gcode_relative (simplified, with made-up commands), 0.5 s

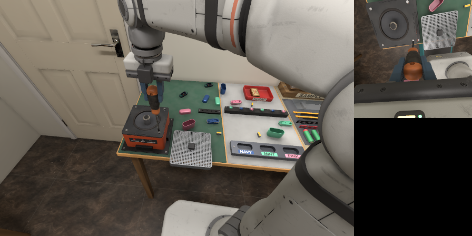R 347 278 276, -1 0 -100, -3 -100 0, 31. Base. Head 8 48. Camera 2 161 579, 66 9 -74, 14 -99 0

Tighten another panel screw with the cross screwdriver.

G91 G1 X0.1 Y0.1 Z-10.2 A-0.1 B-0.3 C13.5 S21.6
